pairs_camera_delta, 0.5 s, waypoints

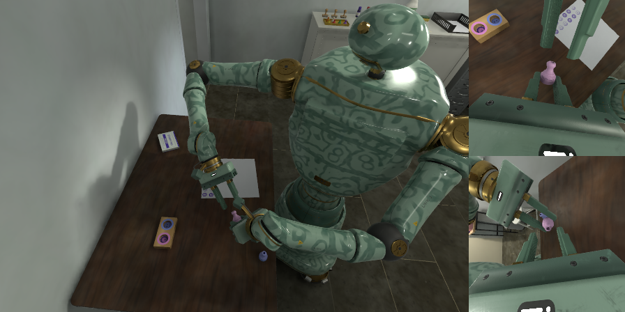R -12 148 770, 43 90 6, -86 39 32, 40. L 13 209 770, -37 15 92, 82 -40 40, 26. Base. Camera 816, 3 -68 -73

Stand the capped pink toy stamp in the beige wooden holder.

R: position x=+10 y=+34 z=+0 rotation rx=+0.0 ry=+0.2 rz=+0.1 | L: position x=+0 y=+0 z=+0 rotation rx=+0.0 ry=+0.0 rz=+0.0 grip=-26 | base forward=+0 left=+0 turn_left=+0.0
